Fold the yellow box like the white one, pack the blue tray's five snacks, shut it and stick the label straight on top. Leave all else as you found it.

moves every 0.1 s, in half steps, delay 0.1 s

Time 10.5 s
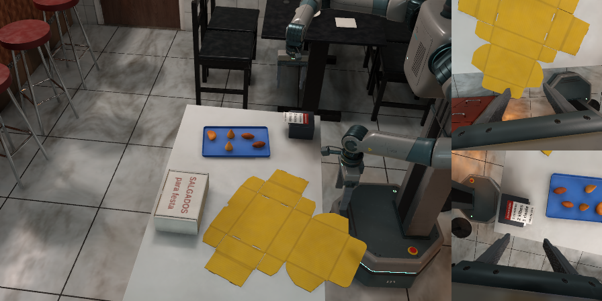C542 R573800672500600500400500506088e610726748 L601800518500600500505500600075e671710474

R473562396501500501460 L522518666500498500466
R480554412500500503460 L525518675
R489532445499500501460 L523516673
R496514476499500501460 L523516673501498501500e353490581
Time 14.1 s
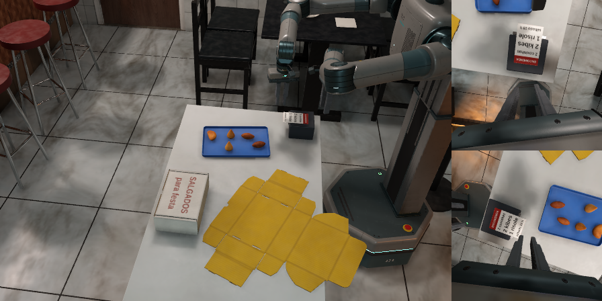C542 R563810663500600500401500488020e586731744 L612815660500600500482500598041e600720580

B509435547
B509432549
B509430551
B510428553
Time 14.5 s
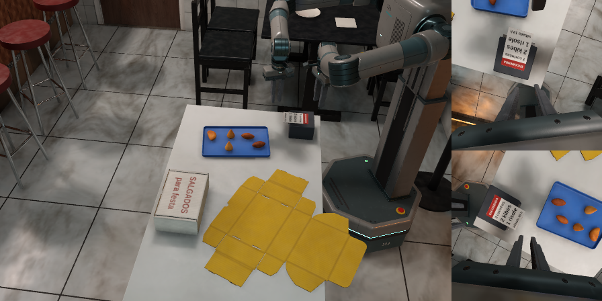C542 R557810670500600500404500473020e566731754 L606815674500600500467500595041e607720594

B511425555
B511423556
B511422557
B511422557
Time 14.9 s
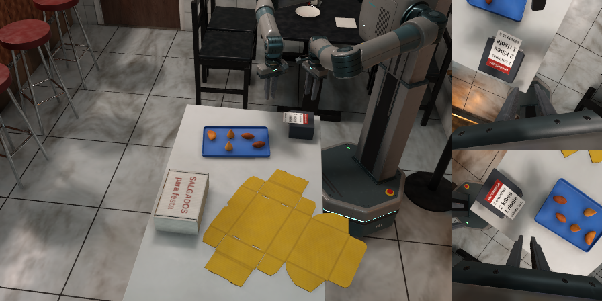C542 R551810675500600500409500458020e546731759 L598815687500600500453500588041e612720608

B511422557
B511422557
B511422557
B511423556
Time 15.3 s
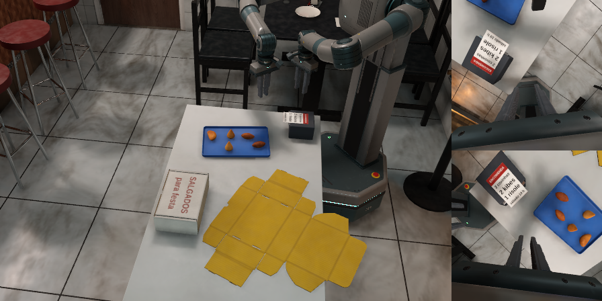C542 R543810679500600500417500444020e525731762 L588815699500600500439500579041e614720624

B511424555
B511426554
B510429552
B509432550
